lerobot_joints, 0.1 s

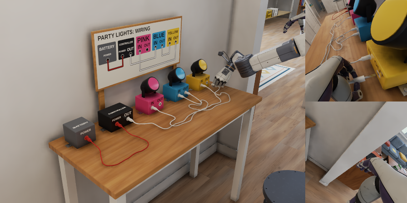R joints -10 60 48 130 72 -101 16, 376 -442 1110, 0 0 -100, 100 0 0, 96, tips 15 -12 123, 21 106 124, 4 106 125, -13 107 122, -28 104 102. L joints 57 11 -80 71 26 -107 159, 610 116 824, 37 0 -93, 8 -100 3, 2, tips 17 -33 107, 19 -57 109, 7 -44 66, -10 -42 59, -21 -41 53. Torso joints 735. Base. Camera -227 1635 1519, 60 -68 -43, -74 -67 1
{"right_j1.pos": -9.6, "right_j2.pos": 59.8, "right_j3.pos": 47.6, "right_j4.pos": 130.0, "right_j5.pos": 72.4, "right_j6.pos": -100.5, "right_j7.pos": 16.1, "right_grip.pos": 100, "right_thumb_x.pos": 15.0, "right_thumb_y.pos": -12.0, "right_thumb_z.pos": 123.1, "right_index_x.pos": 21.1, "right_index_y.pos": 105.6, "right_index_z.pos": 124.2, "right_middle_x.pos": 4.0, "right_middle_y.pos": 106.3, "right_middle_z.pos": 125.3, "right_ring_x.pos": -12.5, "right_ring_y.pos": 106.7, "right_ring_z.pos": 121.6, "right_little_x.pos": -28.1, "right_little_y.pos": 104.4, "right_little_z.pos": 102.2, "left_j1.pos": 57.4, "left_j2.pos": 11.2, "left_j3.pos": -80.1, "left_j4.pos": 70.9, "left_j5.pos": 26.1, "left_j6.pos": -106.5, "left_j7.pos": 158.7, "left_grip.pos": 2, "left_thumb_x.pos": 17.1, "left_thumb_y.pos": -33.1, "left_thumb_z.pos": 107.0, "left_index_x.pos": 18.6, "left_index_y.pos": -56.9, "left_index_z.pos": 108.7, "left_middle_x.pos": 6.6, "left_middle_y.pos": -43.7, "left_middle_z.pos": 65.9, "left_ring_x.pos": -10.0, "left_ring_y.pos": -41.8, "left_ring_z.pos": 59.1, "left_little_x.pos": -21.2, "left_little_y.pos": -41.1, "left_little_z.pos": 53.5, "t1.pos": 735.3, "forward.pos": 0.0, "left.pos": 0.0, "turn_left.pos": 0.0}

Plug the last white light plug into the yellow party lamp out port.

{"right_j1.pos": -9.6, "right_j2.pos": 59.8, "right_j3.pos": 47.6, "right_j4.pos": 130.1, "right_j5.pos": 72.4, "right_j6.pos": -100.5, "right_j7.pos": 16.1, "right_grip.pos": 100, "right_thumb_x.pos": 14.9, "right_thumb_y.pos": -12.0, "right_thumb_z.pos": 123.1, "right_index_x.pos": 21.1, "right_index_y.pos": 105.6, "right_index_z.pos": 124.3, "right_middle_x.pos": 3.9, "right_middle_y.pos": 106.3, "right_middle_z.pos": 125.3, "right_ring_x.pos": -12.6, "right_ring_y.pos": 106.7, "right_ring_z.pos": 121.6, "right_little_x.pos": -28.2, "right_little_y.pos": 104.3, "right_little_z.pos": 102.2, "left_j1.pos": 57.9, "left_j2.pos": 10.1, "left_j3.pos": -79.5, "left_j4.pos": 68.1, "left_j5.pos": 26.1, "left_j6.pos": -105.8, "left_j7.pos": 158.2, "left_grip.pos": 0, "left_thumb_x.pos": 17.6, "left_thumb_y.pos": -36.4, "left_thumb_z.pos": 104.8, "left_index_x.pos": 19.4, "left_index_y.pos": -51.9, "left_index_z.pos": 106.5, "left_middle_x.pos": 6.6, "left_middle_y.pos": -43.7, "left_middle_z.pos": 65.9, "left_ring_x.pos": -10.1, "left_ring_y.pos": -41.8, "left_ring_z.pos": 59.0, "left_little_x.pos": -21.4, "left_little_y.pos": -41.0, "left_little_z.pos": 52.7, "t1.pos": 735.3, "forward.pos": 0.0, "left.pos": 0.2, "turn_left.pos": 0.0}
